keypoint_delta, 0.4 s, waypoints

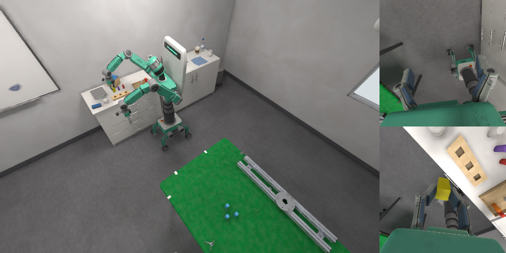R -882 1352 1618, 0 100 0, 30 0 95, 26. L -596 1364 1144, 0 100 0, -57 0 82, 116. Base. Camera 1582, 2 79 62, 100 -3 0

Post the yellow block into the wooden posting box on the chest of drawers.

R433505654508501526492500477 L499499502500501500500501500 B500499500
